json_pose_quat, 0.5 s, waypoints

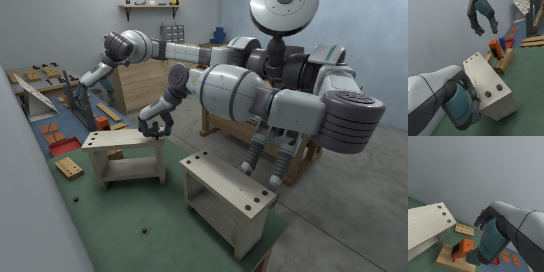R 706 -488 295, 4 -8 -100, 95 -30 6, 70, tips 21 13 153, 30 103 155, 6 103 155. L 652 -197 226, 0 0 -100, -74 67 -1, 2, tips 24 -40 133, 27 -71 136, 9 -55 81. Base. Camera 1047 360 646, -65 -54 -53, -64 77 0
{"right": {"position": [0.706, -0.488, 0.295], "rotation": [0.046, 0.806, 0.590, -0.008], "gripper": 0.070, "thumb": [0.021, 0.013, 0.153], "index": [0.030, 0.103, 0.155], "middle": [0.006, 0.103, 0.155]}, "left": {"position": [0.652, -0.197, 0.226], "rotation": [0.001, -0.403, 0.915, -0.003], "gripper": 0.002, "thumb": [0.024, -0.040, 0.133], "index": [0.027, -0.071, 0.136], "middle": [0.009, -0.055, 0.081]}, "base": [0.000, 0.000, 0.000]}

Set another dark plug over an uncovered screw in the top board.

{"left": {"position": [0.653, -0.199, 0.215], "gripper": 0.000, "thumb": [0.024, -0.044, 0.132], "index": [0.028, -0.068, 0.134]}}
